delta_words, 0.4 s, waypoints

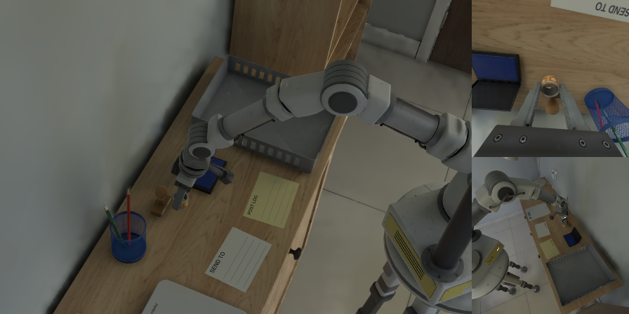R 0 1536 1097, -17 98 7, -38 0 -93, 38. Camera 2391, 7 78 62, 100 -9 0

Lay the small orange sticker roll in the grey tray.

R right 50 up 53 away 62 tipaway 0 close 2
